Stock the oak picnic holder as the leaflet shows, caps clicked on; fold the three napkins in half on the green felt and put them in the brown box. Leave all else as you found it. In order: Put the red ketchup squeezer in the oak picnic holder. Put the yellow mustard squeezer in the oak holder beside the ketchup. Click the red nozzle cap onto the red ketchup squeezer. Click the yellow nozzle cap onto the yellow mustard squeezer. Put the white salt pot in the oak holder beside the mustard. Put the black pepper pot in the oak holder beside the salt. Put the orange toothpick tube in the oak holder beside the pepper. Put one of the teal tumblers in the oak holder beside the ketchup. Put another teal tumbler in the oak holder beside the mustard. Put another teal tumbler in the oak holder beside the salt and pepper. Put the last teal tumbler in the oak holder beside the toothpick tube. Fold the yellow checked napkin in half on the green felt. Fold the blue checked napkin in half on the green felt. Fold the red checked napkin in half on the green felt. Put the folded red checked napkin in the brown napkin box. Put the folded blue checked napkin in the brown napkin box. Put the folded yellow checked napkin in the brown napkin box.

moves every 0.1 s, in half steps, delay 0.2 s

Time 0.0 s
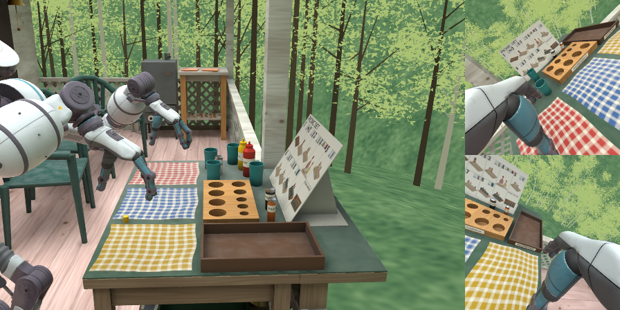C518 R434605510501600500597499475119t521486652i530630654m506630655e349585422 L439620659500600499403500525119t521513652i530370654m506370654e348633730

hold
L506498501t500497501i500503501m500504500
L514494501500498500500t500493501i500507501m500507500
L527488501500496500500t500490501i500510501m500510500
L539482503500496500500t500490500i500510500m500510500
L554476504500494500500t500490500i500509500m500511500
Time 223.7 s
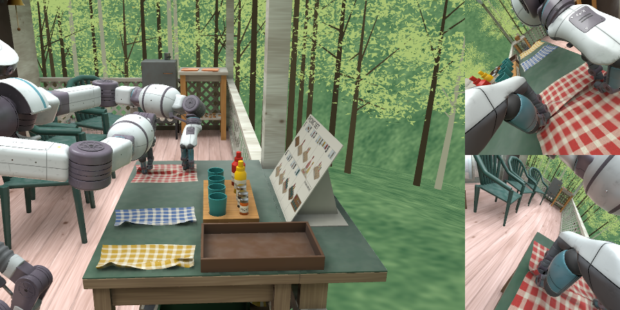C518 R412651670499600500496500600000t522541652i530558653m506555652e405599531 L457646671500600499496501600000t520445651i532439654m506441653e357586738

L500490500
L500494500t503489496i497508496m500500498
hold
L500500502t504486495i498511495m500502498
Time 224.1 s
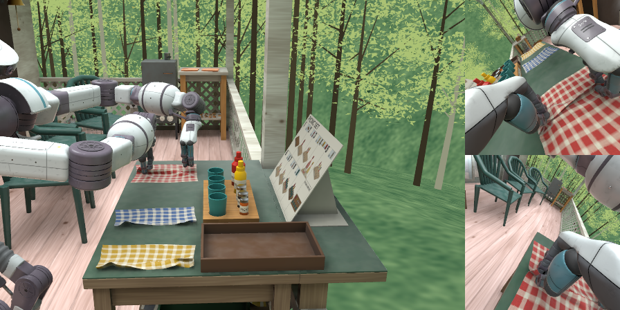C518 R412651670499600500496500600000t522541652i530558653m506555652e405599531 L456643671500600499496501600000t520446651i531438655m506440654e357586738

Lt504484493i499514493
Lt503491496i500509496m500501499
Lt502499499i500504498m499499500
Lt501505501i501500500m499497501
Lt501506501i501499501m499496502
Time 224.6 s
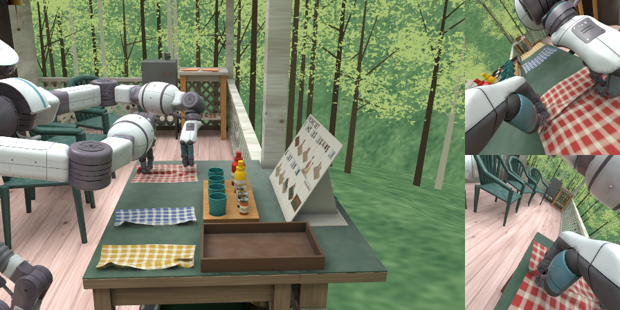C518 R412651670499600500496500600000t522541652i530558653m506555652e405599531 L456643671500600499496501600000t519445651i531436654m505438653e357586738

R500504502 Lt501510501i501493501m499491502
R500502502 Lt501518501i502484501m499487501
R500498502 Lt500521501i500483500m500484500
R500492500 Lt500517501i499483500m501486500
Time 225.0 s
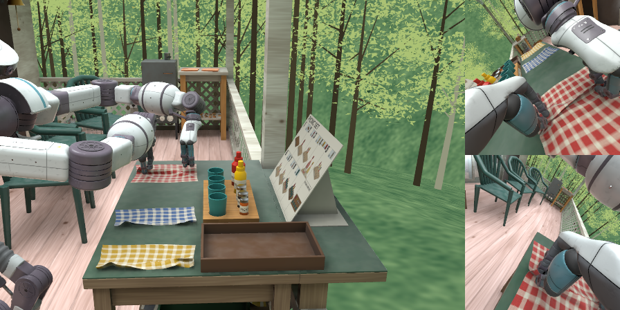C518 R412651670499600500496500600000t522541652i530558653m506555652e405599531 L456643671500600499496501600007t520456652i532429655m504429655e357586738

R500484500 Lt501509501m501488500
R500478500 Li499494500m501493500
R500476500 L498502500t501500500
R502476500 Li499500500
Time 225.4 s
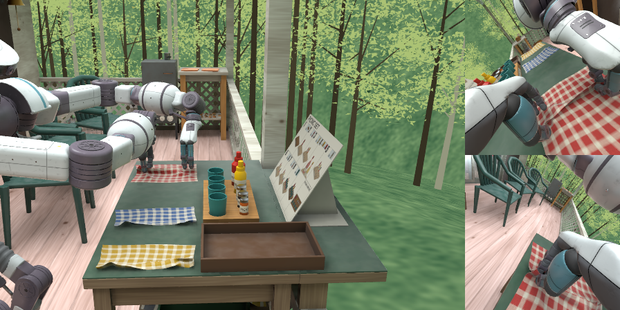C518 R412648670499600500496500600000t522541652i530558653m506555652e405597531 L457643671500600499496501600040t521473653i531412655m505413655e357586738

R502478500
R500480500 Lt500499500i499501499m501501499
R500484500500500498500
R500486500
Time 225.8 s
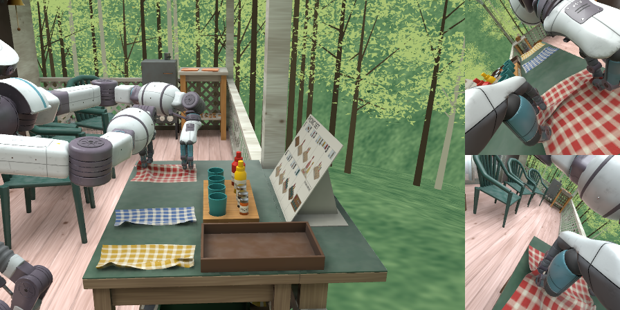C518 R413643670499600500496500600000t522541652i530558653m506555652e405595531 L456644671500600499496501600039t521472653i530412655m506412655e357586738

R500490500
hold
R502498500
hold
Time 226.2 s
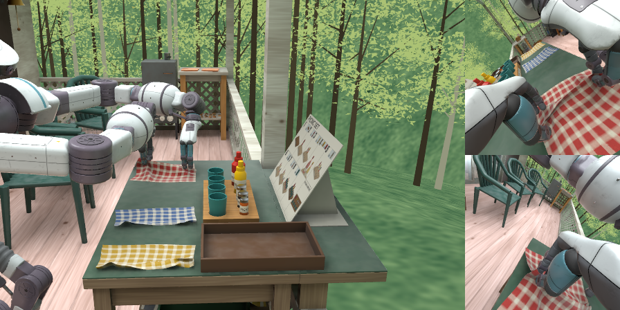C518 R413641670500600500496500600000t522541652i530558653m506555652e405594531 L456644671500600499496501600038t521472653i530413654m506413654e357586738

R500500500
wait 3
L498504500
L496508499
L496512499
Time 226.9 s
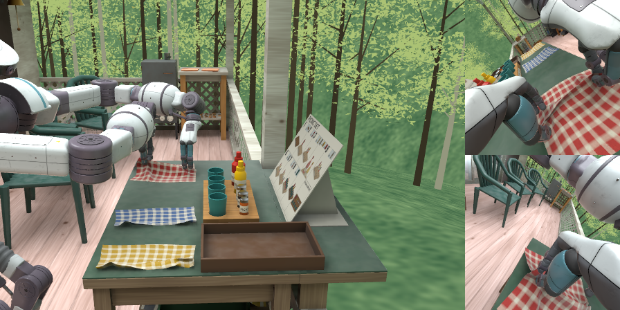C518 R413640670500600500496500600000t522541652i530558653m506555652e405594531 L456644671500600499496501600038t521472653i530413654m506413654e357586738

L494514499
L494516501
L494516501
L496512499
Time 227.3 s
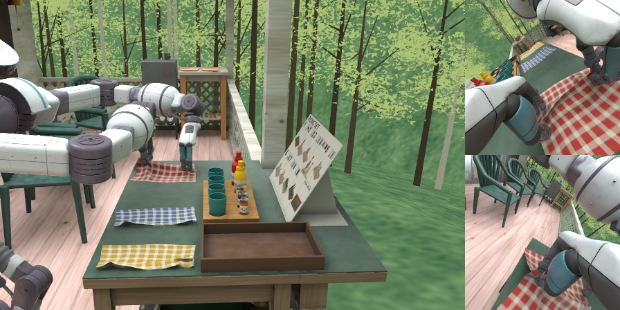C518 R413640670500600500496500600000t522541652i530558653m506555652e405594531 L455646671500600499496501600038t521472653i530413654m506413654e356585739

L498508498
L498504500
hold
L500500500
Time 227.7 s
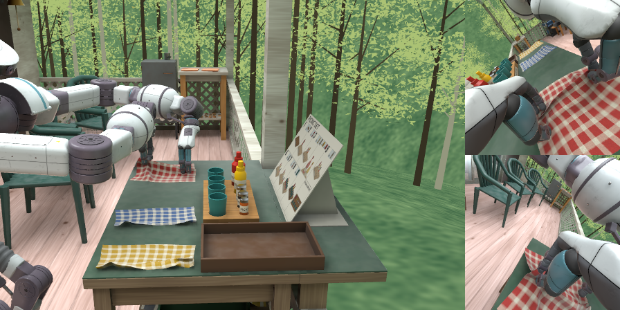C518 R413640670500600500496500600000t522541652i530558653m506555652e405594531 L454649671500600499496501600038t521472653i530413654m506413654e355585739

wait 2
L500502500
L500504500
L500506500
L500506500
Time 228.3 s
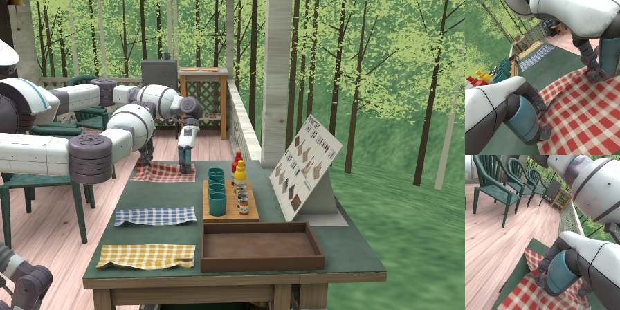C518 R413640670500600500496500600000t522541652i530558653m506555652e405594531 L454649671500600499496501600038t521472653i530413654m506413654e355585739

L500504500
L500504500m500499500
L500506500t501496500i500502500m500501500
Lt501493499i500504499m500502500
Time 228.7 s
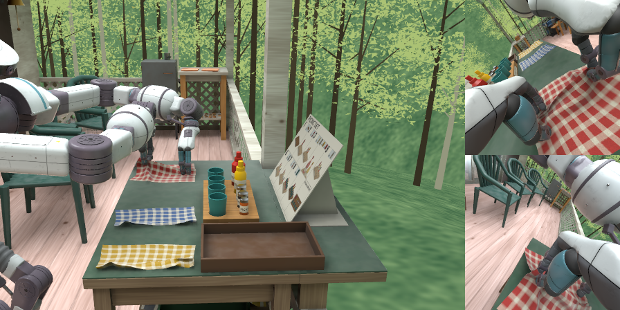C518 R413640670500600500496500600000t522541652i530558653m506555652e405594531 L454650671500600499496501600038t521471653i530413654m506413654e355585739

Lt501491499i500506499m500503500
hold
Lt500496500i500501500
Lt500499500
Li500499501
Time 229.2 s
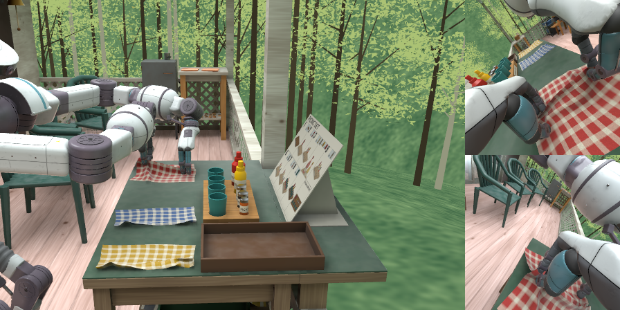C518 R413640670500600500496500600000t522541652i530558653m506555652e405594531 L454650671500600499496501600028t522466652i530419653m506416654e355586739

Lt500501500
hold
Lt500497500i500501500m500502500
Lt501487497i500507498m500505499
Lt502477494i500514496m500508498
Lt503474492i500516495m500509497
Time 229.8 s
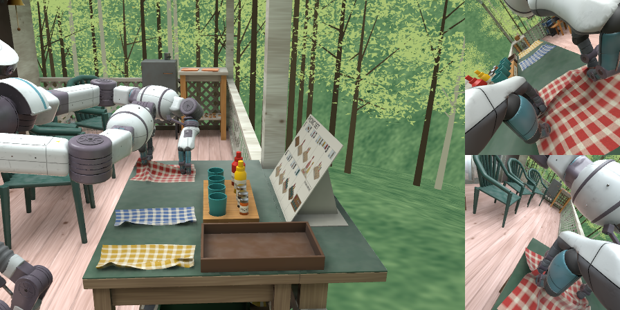C518 R413640670500600500496500600000t522541652i530558653m506555652e405594531 L454650671500600499496501600024t521464652i530420654m506418654e355586739

Lm500507498
L500502500t501488496i500509498m500506499
Lt501488496i499510497
L500504500t501487495i499511497m500504500
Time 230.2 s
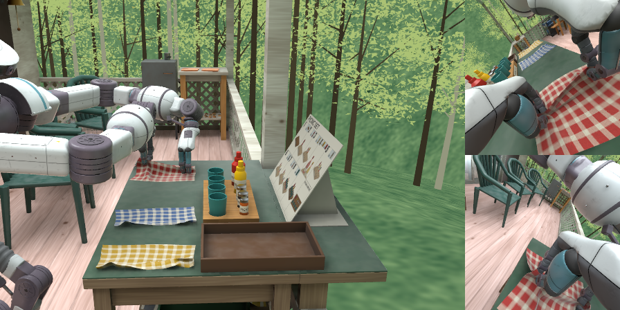C518 R413640670500600500496500600000t522541652i530558653m506555652e405594531 L454651671500600499496501600000t523448649i530429652m506427651e355586739

L500506500t501485495i500513496m500504500
Lt502485494i500514496m500505499
Lt502484494i500515495m500505499
Lt501483493
L500506500t501482493i499515495m500504499
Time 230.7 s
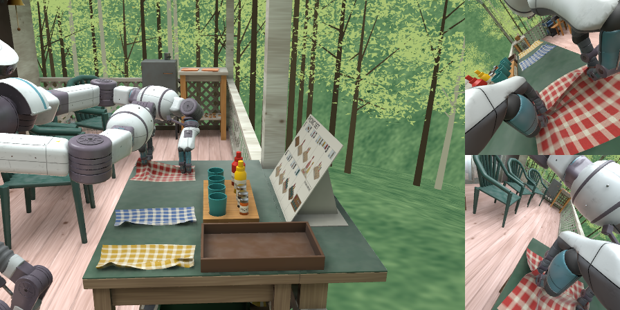C518 R413640670500600500496500600000t522541652i530558653m506555652e405594531 L454650671500600499496501600000t523448650i530430653m506432652e355586739

hold
Lt502481492i499516494m500504498
L500506502t502480492m500504498
Li500517493
Lm501504499
L500506500
hold
L500504500m500504498
hold
L500506500
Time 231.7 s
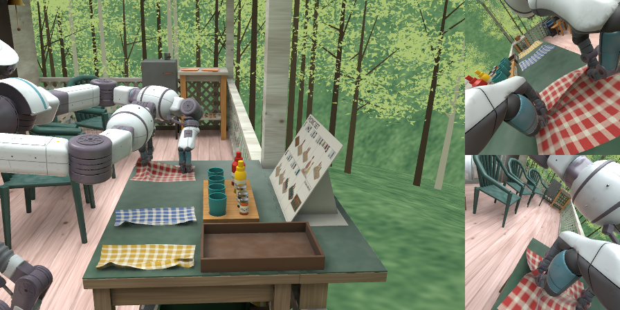C518 R413640670500600500496500600000t522541652i530558653m506555652e405594531 L454650671500600499496501600000t523448650i530430654m506434652e355586739

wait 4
R500498500 L500502502
R500494500 L500498502
R500490500e502484498 L500490502
R500486500 L500482500
R500482500e502476498 L500474500i499518493
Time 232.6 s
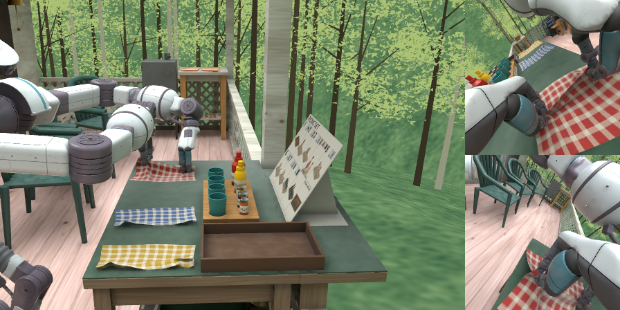C518 R413640670500600500496500600000t522541652i530558653m506555652e405592531 L454650671500600499496501600000t523448650i530430654m506434652e355586739

R500478500e502466498 L500468500
R502474500e502456498 L500464502t502479491m500504498
R500472500e500464500 L502462502502500502500
R500470500 L502460502
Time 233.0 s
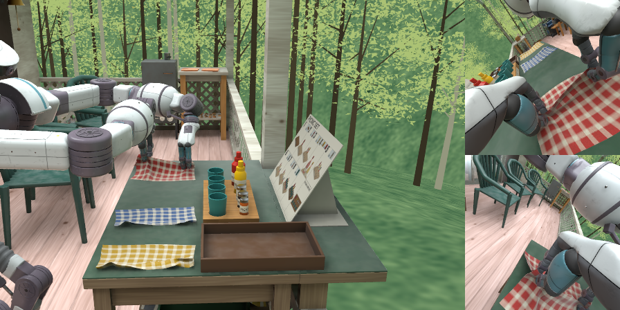C518 R413635670500600500496500600000t522541652i530558653m506555652e406585531 L454644671500600499496501600000t523448651i530430654m506434652e355585739

R500470500 L502460500
R500472498 L502460500m501504498
R500472500e500462498 L502460500
R500472500e498442500 L502460502
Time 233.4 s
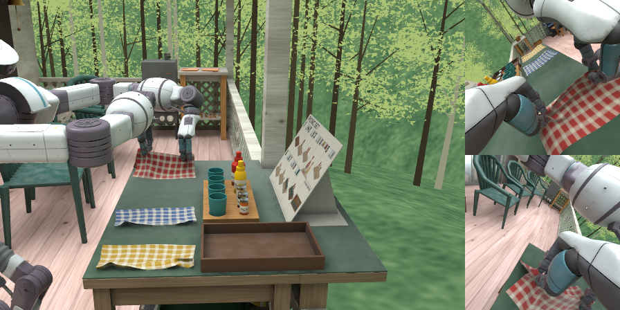C518 R413629670500600500496500600000t522541652i530558653m506555652e406581531 L454635671499600500496500600000t523448651i530430654m506434652e356584739

R500470500e498456498 L502460502
R500474498e498476500 L502464500
R500478498e499492496 L502470500
R502480500e500494498 L502472500
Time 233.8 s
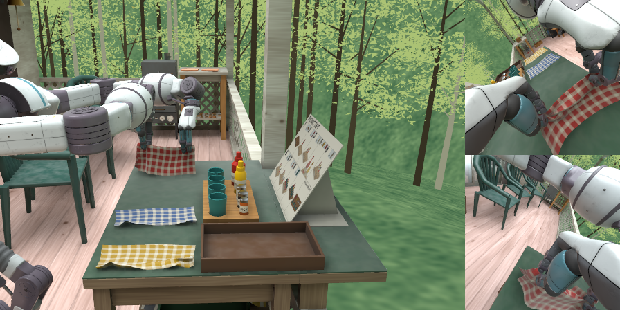C518 R412623670500600500496500600000t522541652i530558653m506555652e405573531 L455626672499600500496500600000t523448651i530430654m506434652e357584738

R500488500e500496498 L502480500
R500488502e498490502 L502486500
R498492500e500496498 L500492500
L500496500
